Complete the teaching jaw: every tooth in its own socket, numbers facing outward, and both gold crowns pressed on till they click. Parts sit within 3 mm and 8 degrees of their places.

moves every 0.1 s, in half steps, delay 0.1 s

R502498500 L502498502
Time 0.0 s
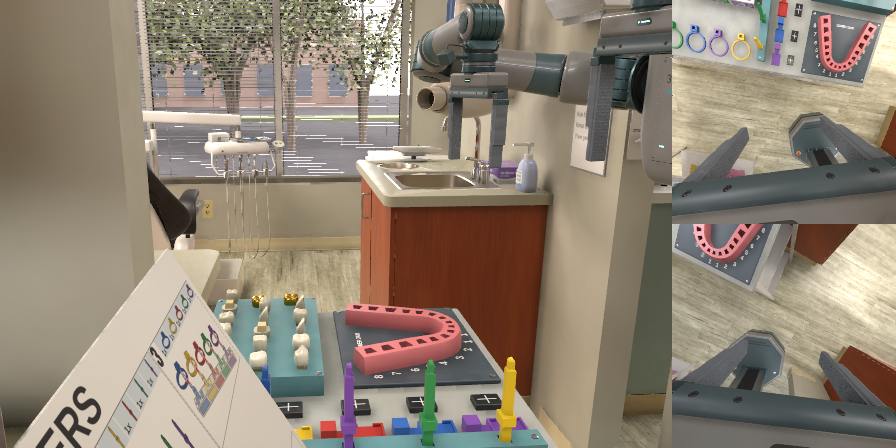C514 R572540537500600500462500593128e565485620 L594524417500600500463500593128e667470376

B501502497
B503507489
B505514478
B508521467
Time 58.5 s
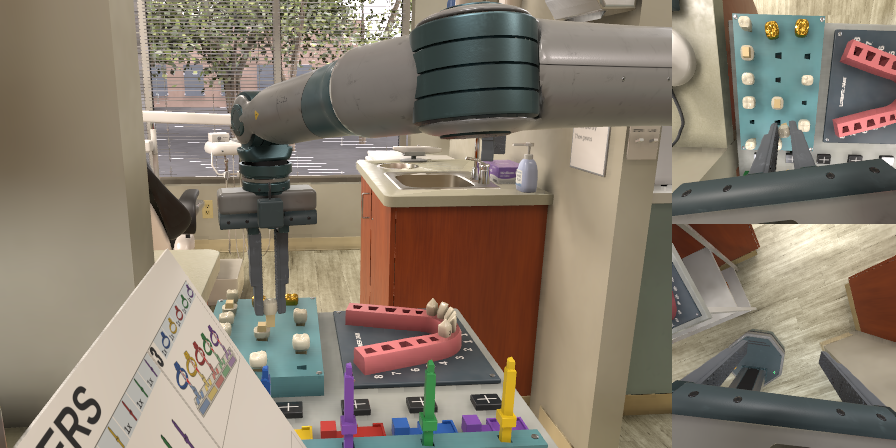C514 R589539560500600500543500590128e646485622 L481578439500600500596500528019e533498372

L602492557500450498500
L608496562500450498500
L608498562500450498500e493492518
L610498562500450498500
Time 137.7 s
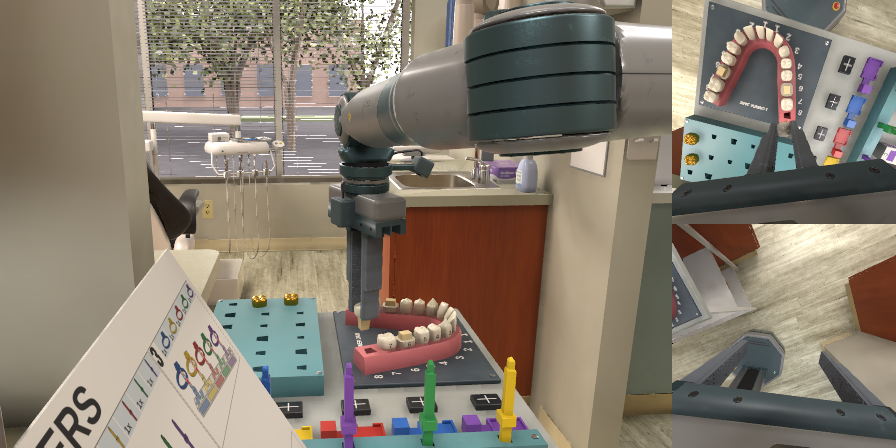C514 R589539560500600500543500590128e646485622 L513580436499600500545501410022e541500357

L512538497
L504526498500506500500
L502512500
L502504500
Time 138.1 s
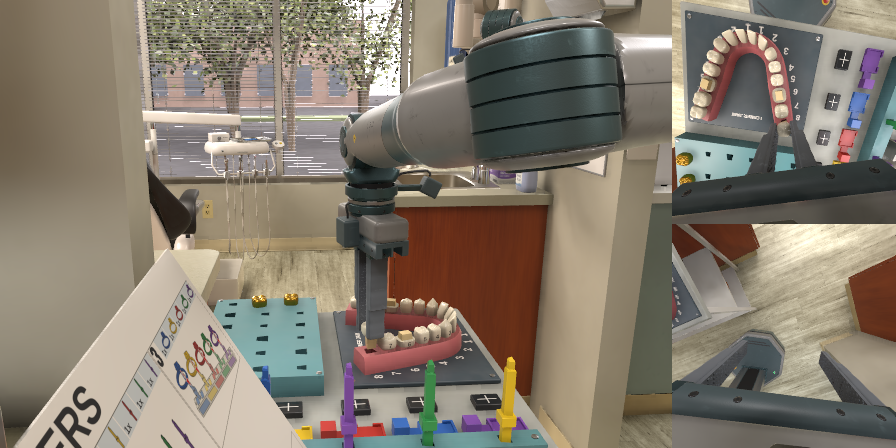C514 R589539560500600500543500590128e646485622 L515586435500600500537500407022e542502356

hold
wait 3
L502500502
L502504502
L502508500
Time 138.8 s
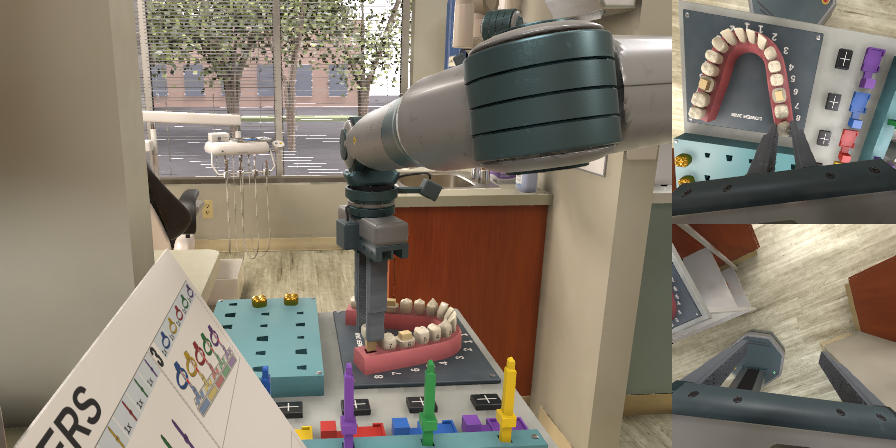C514 R589539560500600500543500590128e646485622 L515587435500600500536500407022e542503356

L502510500
L502512500
L502512500
L502514498
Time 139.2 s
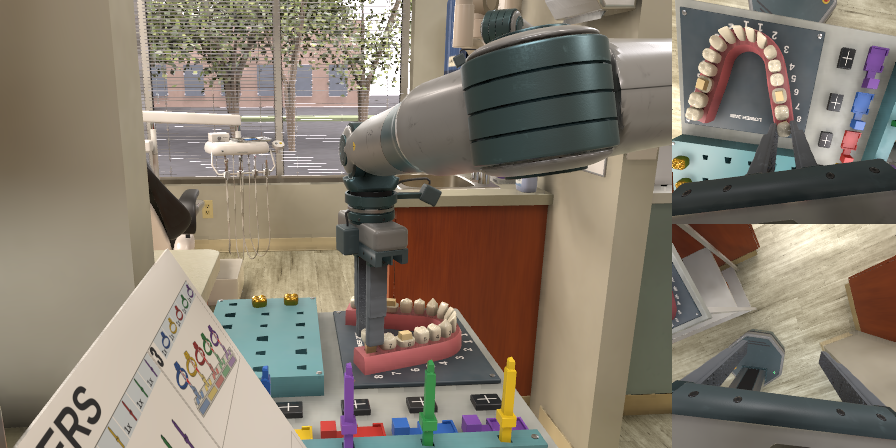C514 R589539560500600500543500590128e646485622 L515589436500600500536500407022e541503356

L502512498
L504514498
L504512500
hold
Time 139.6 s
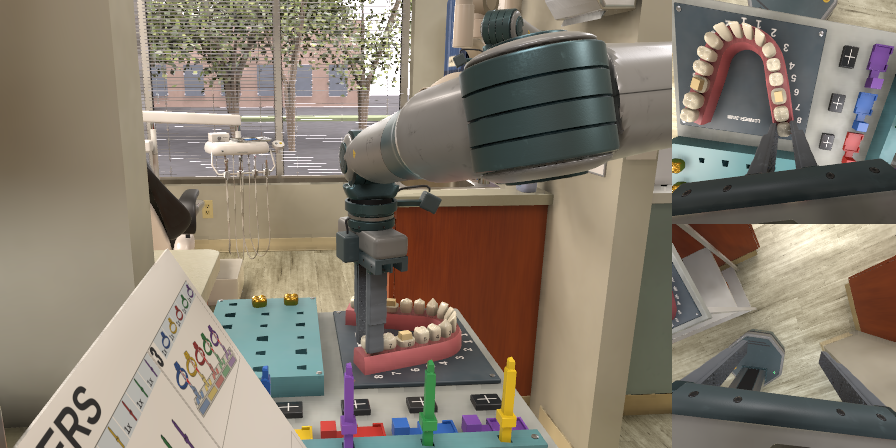C514 R589539560500600500543500590128e646485622 L515591435500600500536500407022e541505356

hold
hold
L502498500500500500515
hold
hold
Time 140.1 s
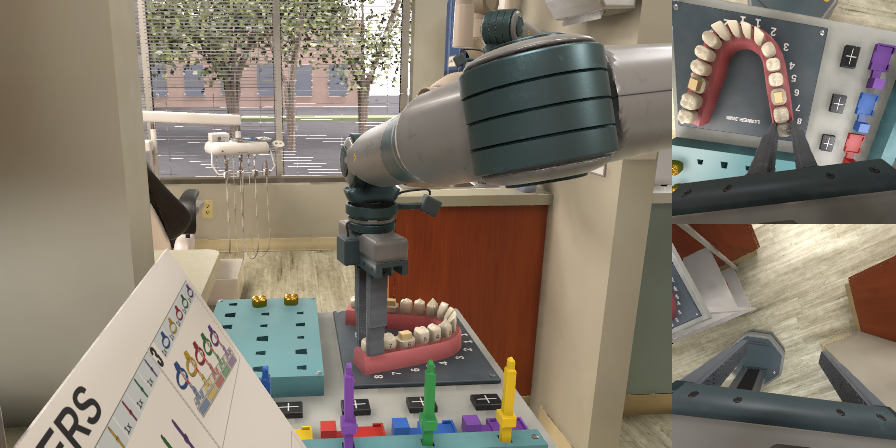C514 R589539560500600500543500590128e646485622 L515592435500600500536500407027e541505357

hold
L502494500
L502482500
L502468500500498502500
L500456504500492502500
